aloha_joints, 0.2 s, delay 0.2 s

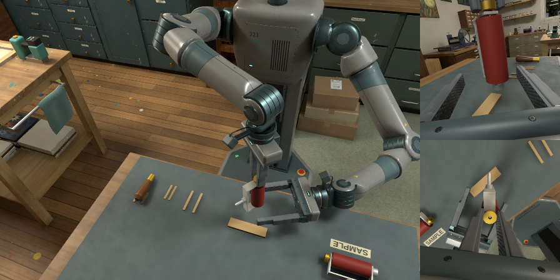R joints 113 -3 -109 67 -61 82 112, 642 110 222, 0 0 -100, -73 -68 0, 23. L joints 27 43 -36 104 -58 28 -70, 653 115 104, 47 -88 0, -88 -47 0, 98. Torso joints 699. Camera 1150 227 915, -62 -31 -72, -37 93 -7
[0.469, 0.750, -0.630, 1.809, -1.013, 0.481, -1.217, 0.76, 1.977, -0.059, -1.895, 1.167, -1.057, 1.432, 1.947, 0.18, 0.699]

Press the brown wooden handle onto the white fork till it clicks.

[0.509, 0.775, -0.658, 1.839, -1.035, 0.453, -1.153, 0.76, 1.915, -0.042, -1.783, 1.161, -1.159, 1.506, 1.100, 0.11, 0.699]
